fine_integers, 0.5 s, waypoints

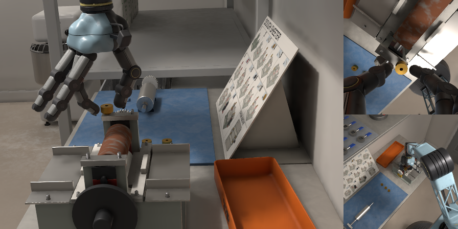R 647 -188 197, 1 1 -100, -77 -64 -1, 32, tips 0 -29 176, 30 122 159, 0 27 178, -30 124 157. Camera 892 -1083 503, -12 93 -35, 99 12 -4
64670,-18763,19708,-28337,13263,-20,3235,0,-2885,17560,3034,12249,15900,0,2680,17810,-3034,12428,15732

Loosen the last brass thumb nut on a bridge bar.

64658,-18779,19624,-21518,22734,-45,2489,0,-2484,17560,3034,12447,15703,0,2181,17810,-3034,12449,15771
